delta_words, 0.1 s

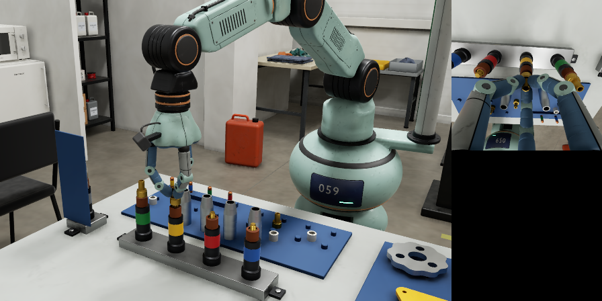R -86 326 745, 0 100 0, -54 0 84, 6, tips 0 -11 145, 9 5 146, -10 6 146. Base. Camera 469, 1 32 95, 100 -2 0

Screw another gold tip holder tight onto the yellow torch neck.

R down 1 cw 29 close 6t500509495i487494493m511491493 B500500500
